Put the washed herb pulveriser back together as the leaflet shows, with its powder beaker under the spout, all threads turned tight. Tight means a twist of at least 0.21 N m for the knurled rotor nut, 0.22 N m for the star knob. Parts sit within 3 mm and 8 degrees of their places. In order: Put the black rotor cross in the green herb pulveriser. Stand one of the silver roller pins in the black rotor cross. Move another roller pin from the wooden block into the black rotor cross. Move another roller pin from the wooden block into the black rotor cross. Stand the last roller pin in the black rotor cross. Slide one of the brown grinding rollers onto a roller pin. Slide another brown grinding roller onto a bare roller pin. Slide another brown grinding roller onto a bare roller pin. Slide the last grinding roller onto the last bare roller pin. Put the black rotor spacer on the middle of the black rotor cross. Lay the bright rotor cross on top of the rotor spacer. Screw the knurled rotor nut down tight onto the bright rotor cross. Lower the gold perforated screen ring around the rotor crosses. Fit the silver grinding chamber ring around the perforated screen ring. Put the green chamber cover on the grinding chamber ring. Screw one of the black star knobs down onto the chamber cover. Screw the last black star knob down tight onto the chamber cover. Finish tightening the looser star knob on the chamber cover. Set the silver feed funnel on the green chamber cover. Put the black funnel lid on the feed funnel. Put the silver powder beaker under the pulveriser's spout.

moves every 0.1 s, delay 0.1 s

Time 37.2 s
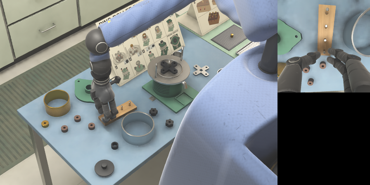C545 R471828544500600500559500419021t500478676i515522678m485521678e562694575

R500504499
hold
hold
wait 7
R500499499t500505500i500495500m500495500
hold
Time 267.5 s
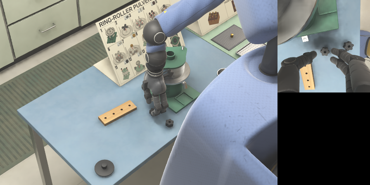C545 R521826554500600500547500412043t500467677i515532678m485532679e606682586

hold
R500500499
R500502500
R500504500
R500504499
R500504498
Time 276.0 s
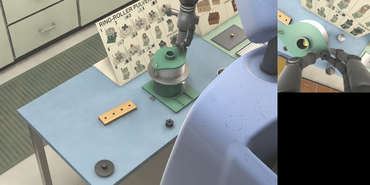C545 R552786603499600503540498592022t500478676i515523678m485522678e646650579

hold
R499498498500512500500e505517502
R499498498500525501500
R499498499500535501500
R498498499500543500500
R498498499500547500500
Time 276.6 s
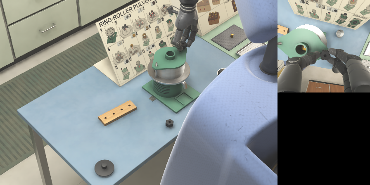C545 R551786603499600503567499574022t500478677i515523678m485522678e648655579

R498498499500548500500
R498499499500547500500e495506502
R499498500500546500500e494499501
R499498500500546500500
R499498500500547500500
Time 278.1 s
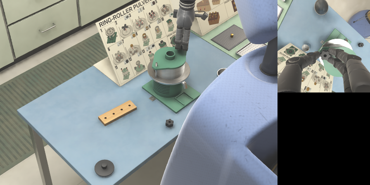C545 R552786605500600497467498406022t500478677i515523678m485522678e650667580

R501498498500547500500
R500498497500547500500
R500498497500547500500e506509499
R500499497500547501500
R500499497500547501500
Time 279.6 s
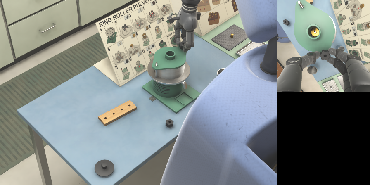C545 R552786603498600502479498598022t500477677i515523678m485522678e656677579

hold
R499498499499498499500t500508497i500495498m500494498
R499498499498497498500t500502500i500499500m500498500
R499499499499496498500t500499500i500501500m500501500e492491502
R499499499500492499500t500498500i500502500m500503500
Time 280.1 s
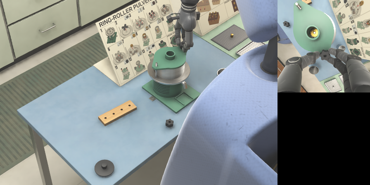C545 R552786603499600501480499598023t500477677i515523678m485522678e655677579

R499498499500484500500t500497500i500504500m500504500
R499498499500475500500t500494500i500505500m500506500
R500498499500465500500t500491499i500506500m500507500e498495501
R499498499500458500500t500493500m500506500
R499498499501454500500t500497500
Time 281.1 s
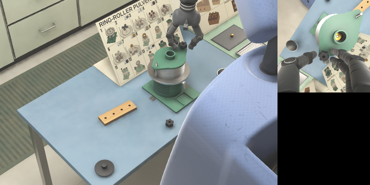C545 R552786603500600500402500519042t500467677i515531678m485532678e653670580

R500499499501453500500
R501499499501454500500e497496500
R500498500500454500500
R500497500500453500500e497493500
R500498499500453500500
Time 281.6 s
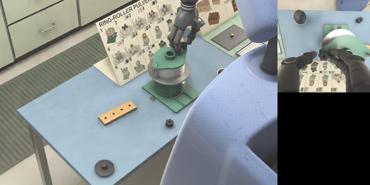C545 R552786604500600500423500436042t500467677i515531678m485532678e652667580

R500498499501454500500
R500499499501454500500e498493500
R500499500500453500500
R498497500500453500500
R499498499501453500500
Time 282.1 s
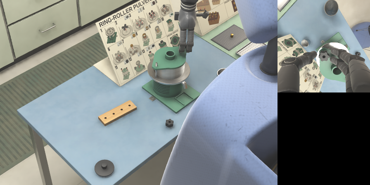C545 R552786604499600500511500401042t500467677i515531678m485532678e651663580

R499498499501453500500e497492500
R499498499500452500500
R498498499500451500500
R499499498501451500500e496493500
R499498498501451500500
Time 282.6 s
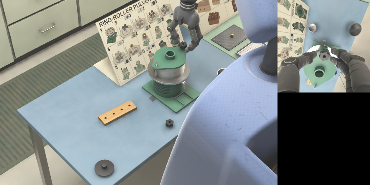C545 R552786605500600500585500448042t500467677i515531678m485532678e649659580

R498498498500451500500
R499499498500452500500e495492500
R499498498500455500500
R499497498500472500500
hold
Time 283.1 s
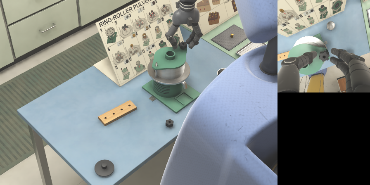C545 R551786604500600500594500535042t500467677i515531678m485532678e646653579

R500498499500499500500
hold
hold
Rt500505500i500496500m500495500
Rt500506500i500495500
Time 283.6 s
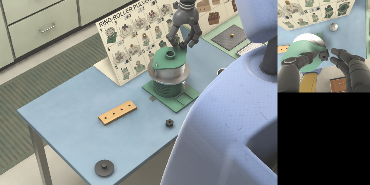C545 R551786605500600500590500543042t500467677i515531678m485532678e646653579

Rt500506500i500495500m500494500
Rt500506500i500495500m500494500
Rt500506500i500495500m500494500
Rt500506500i500495500m500494500
Rt500500499i500495500m500499500
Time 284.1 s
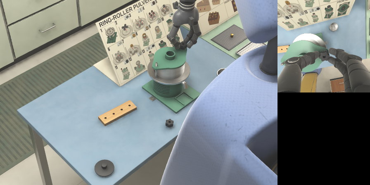C545 R551786604500600500590500543027t500475677i515525678m485524678e646653579

Rt500500499i500495500
Ri500495500
Ri500495500
Ri500495500
Ri500499499m500498499
Rt500506498i500497498m500494498
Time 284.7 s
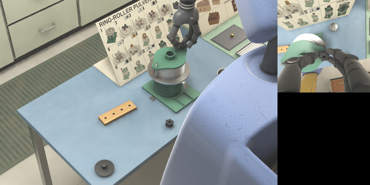C545 R551786605500600500590500543024t500474677i515517679m485524679e646653579

Rt500511496i500494497m500491497
R499499498501502500500t500513496i500491497m500490497
R500499498501511500500
R500498499500523500500m500490497
R500499499500536500500
R501499498500544501500e506509500
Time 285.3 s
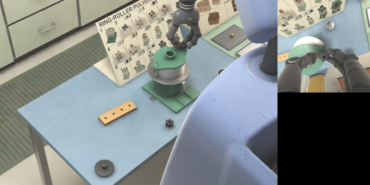C545 R551786605500600500598500519020t500477676i515516678m485523678e646654580

R501498498500548501500
R501499498500549500500
R500499498500548500500
R500499498500548500500e504508500
R500499497500549500500
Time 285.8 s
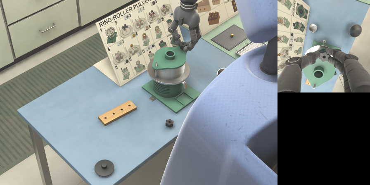C545 R552786605499600500576501435020t500477676i515516678m485523678e649659580

R500499497500549500500
R499499497500548500500e502510501
R499499497500548500500
R499499497501549500500e503507500
R499499497501549501500
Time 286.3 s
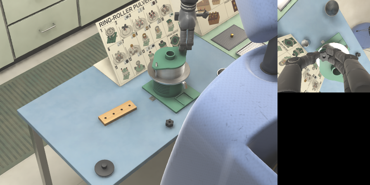C545 R553786604500600500503500400020t500477676i515515678m485523678e651663580

R498499498500547501500
R498499498500546500500e501507501
R498499498500546500500
R498499498500547500500
R498499498500547500500e500508501
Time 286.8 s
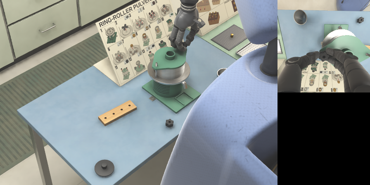C545 R553786603500600501418501442019t500477676i515515677m485523678e652667580

R498499498500548500500
R498499499500548501500e502507500
R498499499500549501500
R498499499500549500500
R498499499500548500500e500506501
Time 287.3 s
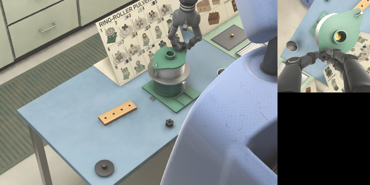C545 R552787603500600501405500530019t500477676i515515677m485523678e652671580

R498499499500548500500
R499499500500549500500
R499499500501549501500e503507499
R499499500501547501500i500495498
R500498499500532500500
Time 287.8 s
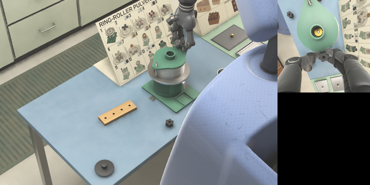C545 R551787604500600501466499594019t500477676i515514677m485523678e652674580

hold
R500499498500502500500
hold
Rt500509497i500496499m500491498
R500498498500499500500t500504499i500498499m500496499e499499500
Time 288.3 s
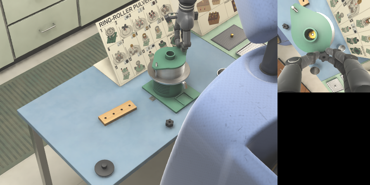C545 R551787604500600500485500599019t500477676i515515677m485523678e652675580

R501498498500498500500t500499500i500501500m500501500e501493500
R501498498500496500500t500498500i500502500m500502500
R501498498500494500500t500497500i500503500m500503500
R501498498500486500500t500496500i500503500m500503500
R501498498500477500500t500490500i500514500m500508500
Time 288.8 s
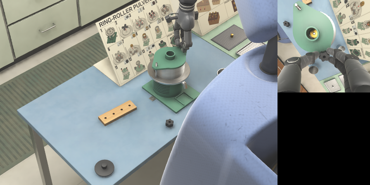C545 R551787603500600500476500597025t500474677i515518678m485526678e652673580

R500498498500467500500t500492500i500516500m500505500e499496500
R500498498500459500500t500496500
R500498498500455500500i500505500
R501499498500453500500i500499500e498495500
R501498499500453500500i500498500
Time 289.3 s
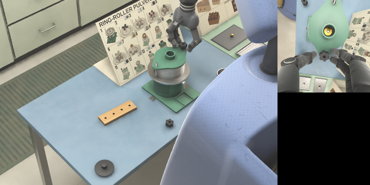C545 R552787603500600500419500558043t500467677i515533678m485531679e652671580

R500498499500454500500
R501499498500454500500e498496500
R501498499500453500500
R501497499501453500500e498495500
R500498499500454500500
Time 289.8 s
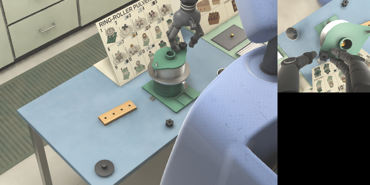C545 R553786603500600500404500473042t500467677i515532678m485531679e652667580

R500498499500454500500e498494500
R500499500500454500500
R500498500500454500500e498494500
R500499499501453500500
R499498499501453500500
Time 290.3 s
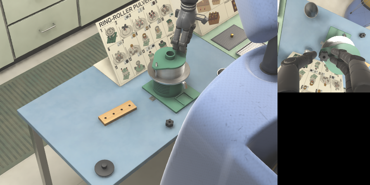C545 R553787604500600500459500409042t500467677i515532678m485531679e651663580

R500498499500453500500e496493500
R499498500500453500500
R499498500500452500500
R499498499500451500500e497492500
R499499499500451500500
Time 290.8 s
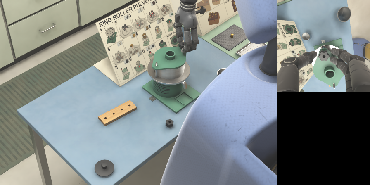C545 R552786604500600500547500412042t500467677i515532678m485531679e649659580

R498498499501452500500
R499499498500452500500e496492500
R499498498500451500500
R498497499500451500500
R499498498500452500500e495493500
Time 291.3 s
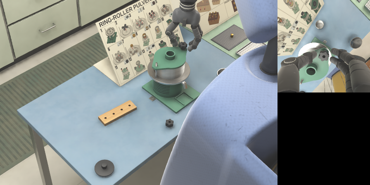C545 R552786605500600500599500485042t500467677i515532678m485531679e646654579

R499498498500452500500
R499498498500451500500e494492500
R499499497500453500500
R500499498500468500500
R499498499500487501500
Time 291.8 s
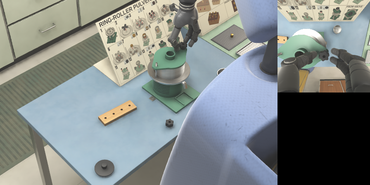C545 R551787604500600500574500567042t500467677i515532678m485531679e643649579

hold
hold
R500498498
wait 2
Rt500503500i500498500m500496500
Rt500505500i500495500m500494500
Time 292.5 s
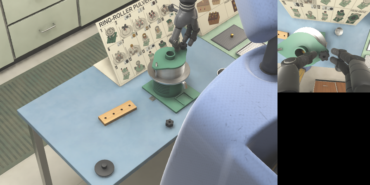C545 R551786604500600500571501571042t500467677i515532678m485531679e644649579

Rt500505500
Rt500505500i500495500m500494499
Rt500505500i500495500m500494499
Rt500505500m500494500
Rt500501500i500495500m500500501
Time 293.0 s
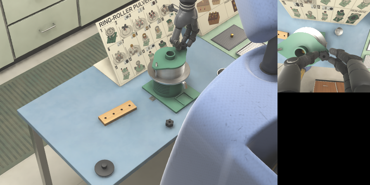C545 R551786604500600500571501571027t500474677i515525678m485523678e644649579

Ri500495500m500501500
hold
Ri500495500m500500499
Ri500495500
hold
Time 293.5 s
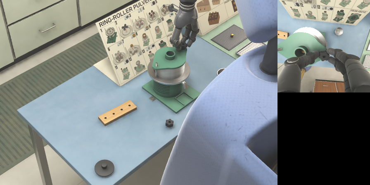C545 R551786604500600500571501571025t500474677i515519678m485524678e644649579

Rt500502500i500499500m500499500
Rt500506498i500497499m500496499
Rt500510497i500494498m500493498
Rt500511496i500493497m500492498
R500499498500501500500i500493497
R500499498500509500500t500511497i500492497m500492498e504510501
R500498499501521500500e506519502
R500498499501533500500t500511496m500491497
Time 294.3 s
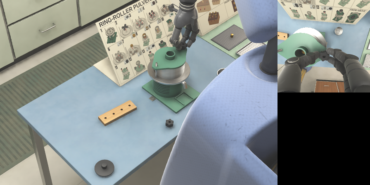C545 R551787604500600500575501566021t500476676i515517678m485523678e645650579

R501499499500543500500t500510497i500493498
R501499499500547500500
R501498499500548500500t500511496i500492497m500491497e502511501
R501499498500548500500
R501499498501548500500e504508500
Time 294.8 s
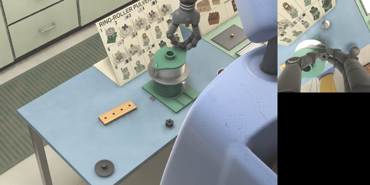C545 R552787605500600500600500504020t500476677i515516678m485523678e648657580

R501498498501547500500
R501498498500545500500e503506500
R501499498500545500500e499503501
R501499497500547500500
R500498497500548500500e500508501
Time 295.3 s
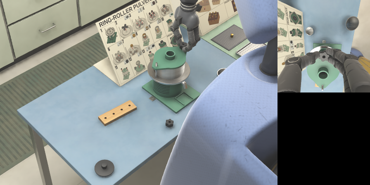C545 R553787605500600501559501420019t500477676i515515677m485523678e649660580

R500498497500548500500
R500498497501548500500e502506500
R500498497501548500500
R499498497500548500500
R499499498500548500500e501509501
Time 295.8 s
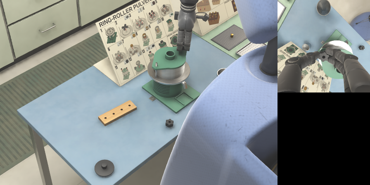C545 R553787604500600501473501404019t500477676i515514677m485522678e651663580

R499498498500548500500t500512496i500495498m500491497
R499498498500548500500e500508501
R499498498500548500500
R499498498501548500500e502506500
R499498498501548500500
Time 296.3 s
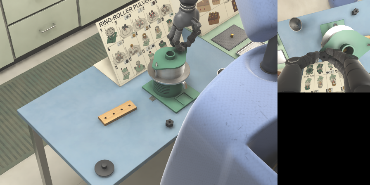C545 R552787603501600500407501463019t500477676i515515677m485523678e651667580

R499498498500548500500
R499499498500548500500e500507501
R499499499500548500500
R499499499500548500500
R499498499501548500500e502507500
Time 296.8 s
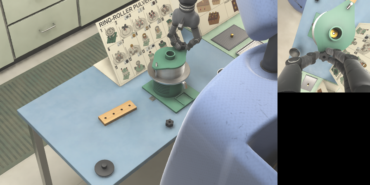C545 R552787603501600500409501542019t500478676i515515677m485523678e651671580

R499498499501548500500t500510496m500489497
R499498499500548500500
R500499499500536501500e502504499
R500499499500516500500
hold
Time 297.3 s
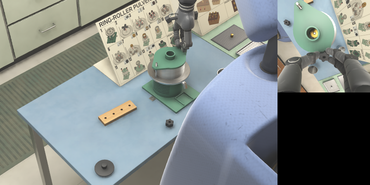C545 R551787603501600500476501597019t500478676i515515677m485523678e652674580

R500498498500500500500
Rt500506498i500497499m500492498
Rt500507498i500496499m500491498
R501498498500499500500t500503499i500498499m500496499
R501498498500498500500t500500499i500499500m500499500e500496500
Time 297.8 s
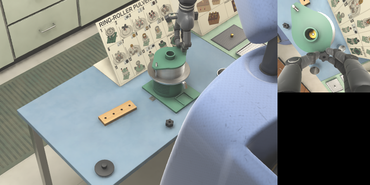C545 R551787603500600500483500599020t500477676i515515677m485524678e652673580

R501498498500496500500t500499500i500501500m500501500
R501498498500494500500t500497500i500503500m500503500
R501498498500488500500t500497500i500504500m500504500
R501498498500479500500t500491500i500514500m500509500
R500499498500468500500t500492500i500515500m500506500e501496500
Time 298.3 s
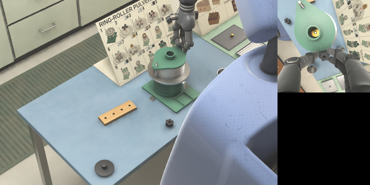C545 R552787603500600500469500595027t500474676i515520678m485527678e652672580

R500499498500459500500t500495500m500503500
R500498498500454500500i500504500
R500498498500452500500e500495500
R501498498501452500500
R501498499501452500500e498495500
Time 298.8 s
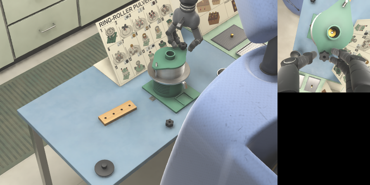C545 R552787603500600500409500542042t500467676i515532678m485532678e652669580

R501498499500453500500
R501498499500453500500e497495500
R501499499500452500500
R500498499500452500500e497493500
R500498499500453500500
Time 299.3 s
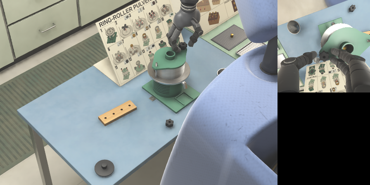C545 R553787603500600500407500463042t500467676i515532678m485532678e652666580

R500498500501453500500
R500498500501452500500e497493500
R500498500500452499500
R499498499500452499500
R499498499500452500500e497494500
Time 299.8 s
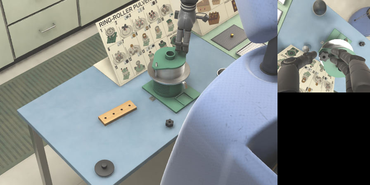C545 R553787604500600500481500402042t500467676i515532678m485532678e650661580

R499498499500453500500
R499498499500453500500e497492500
R499498500500452500500
R499498499500452500500
R499499498500453500500e496493500
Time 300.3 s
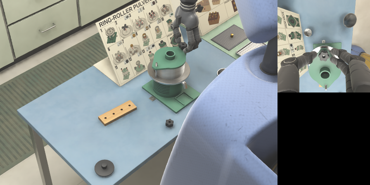C545 R552787605500600500566500425042t500467676i515532678m485532678e648657580

R499499499500453500500
R498498499500452500500
R499499498500452500500e495492500
R499498498500453501500
R499497498500453500500
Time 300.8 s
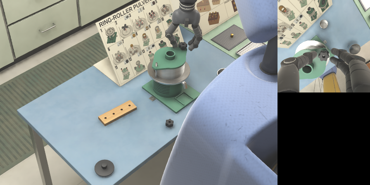C545 R552787605500600500600500505042t500467676i515532678m485532678e645652579

R499498497501452500500e493490499
R498498497500452500500
R499498498500465500500
R500498499500485500500
hold
